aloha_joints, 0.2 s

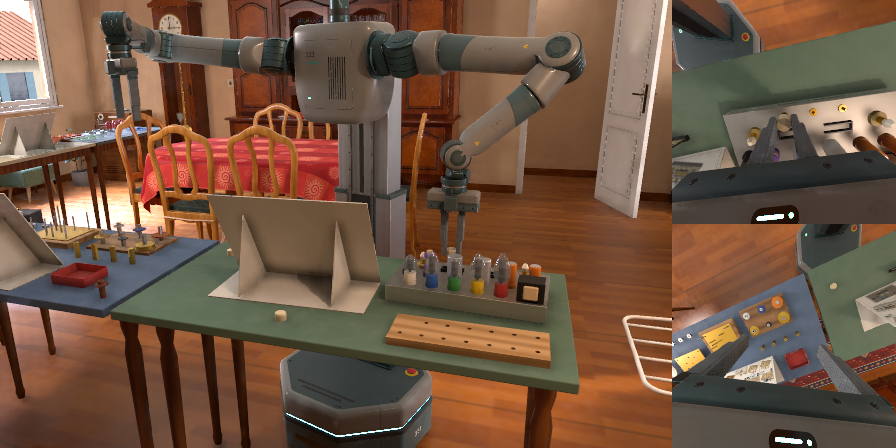R joints 106 71 -94 108 -81 99 -128, 519 -460 1237, 0 0 -100, 26 97 0, 128. L joints 59 93 -117 134 44 -51 71, 223 471 889, 0 0 -100, -23 97 0, 26. Torso joints 879. Base. Camera 1523 1029 1394, -78 -56 -29, -58 81 -2
[1.038, 1.617, -2.041, 2.331, 0.766, -0.892, 1.233, 0.21, 1.856, 1.244, -1.647, 1.883, -1.422, 1.728, -2.232, 1.00, 0.879, 0.000, 0.000, 0.000]

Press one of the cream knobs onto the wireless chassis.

[1.035, 1.612, -2.044, 2.325, 0.762, -0.886, 1.237, 0.00, 1.856, 1.244, -1.647, 1.883, -1.422, 1.728, -2.232, 1.00, 0.879, 0.000, 0.000, 0.000]
